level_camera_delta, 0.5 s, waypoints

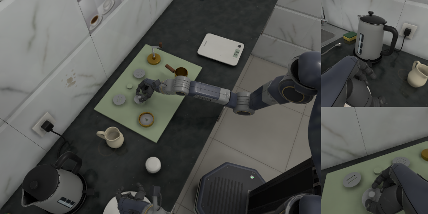R -126 933 582, -64 71 -29, -41 0 91, 15, tips 15 26 124, 16 68 125, 6 44 75, -10 40 66, -22 39 59. L -130 831 149, -14 71 69, 98 0 21, 26, tips 15 -19 124, 15 -75 125, 6 -44 74, -10 -40 66, -22 -39 60. Base. Camera 1881, -3 87 49, 100 3 0

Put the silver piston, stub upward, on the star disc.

R501500499500500500494t500503500i500496500m500500500r500500501l501499500 L500500500500500500501t500500500i500500500m500500500r500500500l501500500 B500500500
